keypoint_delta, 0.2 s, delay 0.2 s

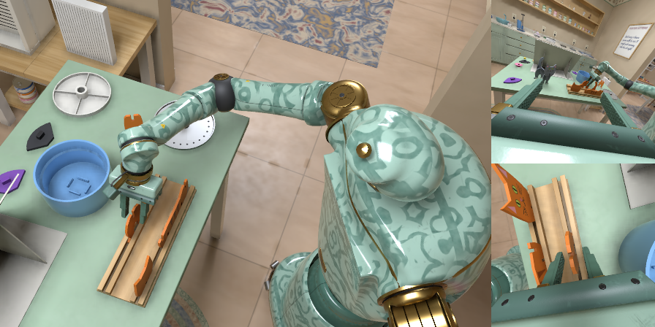R -176 1037 508, -10 94 -32, -95 0 31, 35. L 176 824 41, -84 7 54, 53 -13 84, 110. Base. Camera 1112, 7 84 54, 100 -9 0

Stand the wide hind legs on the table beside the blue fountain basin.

R501503499500500501500500501 L500500500
